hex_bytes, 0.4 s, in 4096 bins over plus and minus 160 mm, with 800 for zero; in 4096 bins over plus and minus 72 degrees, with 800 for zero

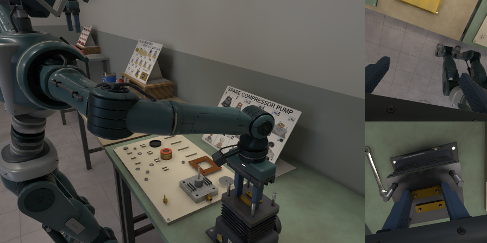R 161 436 519, 1 100 1, -52 0 85, 47. L -516 93 1309, 0 100 0, 60 0 -80, 110. Base. Camera 605, 0 40 92, 100 0 0

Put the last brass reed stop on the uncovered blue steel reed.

8008008008037FF801333800800800800800800000800800800
